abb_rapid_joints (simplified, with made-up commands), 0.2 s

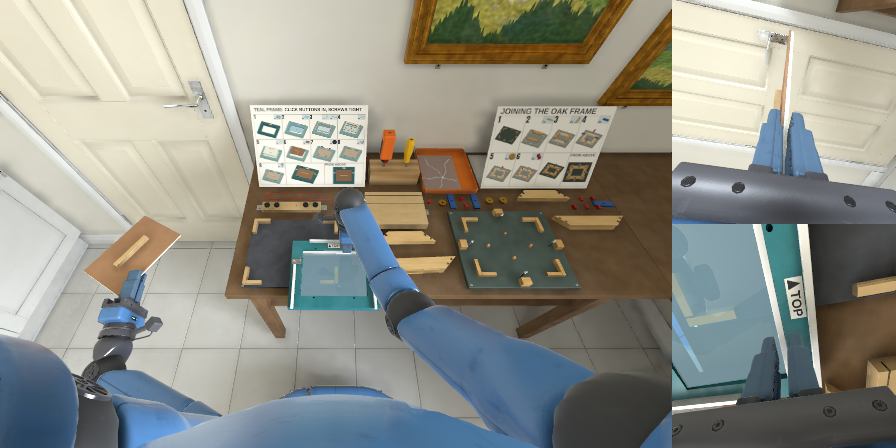R joints -20 29 64 0 -92 110, 575 -36 57, 0 0 -100, 100 0 0, 14. L joints 67 -10 96 92 -62 -4, 414 502 179, 100 9 -1, -1 -1 -100, 10. Torso joints 711. Base. Head 0 55. Camera 103 0 856, 57 0 -82, 0 -100 0
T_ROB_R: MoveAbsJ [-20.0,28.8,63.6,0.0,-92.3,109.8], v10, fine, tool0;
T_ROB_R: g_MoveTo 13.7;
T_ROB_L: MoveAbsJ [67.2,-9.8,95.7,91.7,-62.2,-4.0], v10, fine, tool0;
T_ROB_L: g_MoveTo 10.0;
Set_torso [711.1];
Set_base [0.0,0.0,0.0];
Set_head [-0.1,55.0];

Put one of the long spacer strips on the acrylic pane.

T_ROB_R: MoveAbsJ [-18.2,30.8,62.5,0.9,-91.4,108.5], v150, fine, tool0;
T_ROB_L: MoveAbsJ [67.1,-9.8,95.6,92.0,-62.1,-4.3], v10, fine, tool0;
T_ROB_L: g_MoveTo 0.0;
Set_base [-0.1,0.1,0.0];
Set_head [-0.2,55.0];
